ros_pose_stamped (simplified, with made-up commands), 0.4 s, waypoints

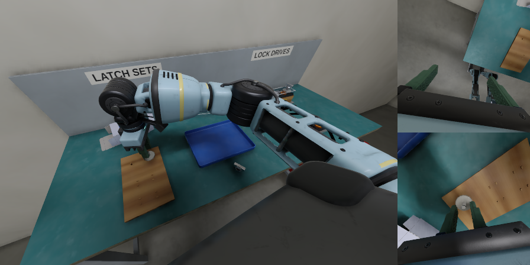R 534 -6 56, 1 -1 -100, -91 41 -1, 28. L 403 338 274, 0 0 -100, 0 -100 0, 110. Base. Head -28 46. Camera 206 -37 427, 62 -32 -72, -46 -89 0
right_pose: {position: {x: 0.5342, y: -0.0055, z: 0.0560}, orientation: {x: -0.541, y: 0.841, z: -0.006, w: 0.002}}
right_gripper: {position: 0.0279}
left_pose: {position: {x: 0.4029, y: 0.3381, z: 0.2738}, orientation: {x: -1.000, y: 0.000, z: 0.000, w: 0.000}}
left_gripper: {position: 0.1100}
base: {forward: 0.0000, left: 0.0000, turn_left: 0.000}
head: {pan: -0.482, tilt: 0.798}

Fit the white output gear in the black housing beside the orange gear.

right_pose: {position: {x: 0.5336, y: -0.0054, z: 0.0436}, orientation: {x: -0.540, y: 0.841, z: -0.006, w: 0.003}}
left_pose: {position: {x: 0.4029, y: 0.3381, z: 0.2739}, orientation: {x: -1.000, y: 0.000, z: 0.000, w: 0.000}}
base: {forward: -0.0001, left: -0.0001, turn_left: 0.000}
